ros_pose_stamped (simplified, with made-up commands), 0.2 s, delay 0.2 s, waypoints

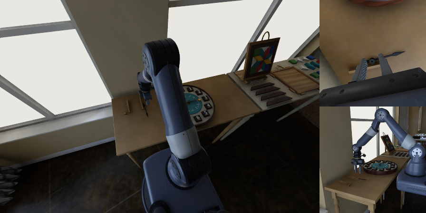R 545 55 56, 0 0 -100, -100 -2 0, 32. Base. Camera 10 131 734, 56 -18 -81, -30 -95 0
pose: {position: {x: 0.5453, y: 0.0546, z: 0.0560}, orientation: {x: -0.714, y: 0.700, z: 0.001, w: 0.000}}
gripper: {position: 0.0316}
base: {forward: 0.0000, left: 0.0000, turn_left: 0.000}

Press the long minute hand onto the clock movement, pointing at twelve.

pose: {position: {x: 0.5546, y: 0.0837, z: 0.0504}, orientation: {x: -0.717, y: 0.697, z: 0.003, w: 0.004}}
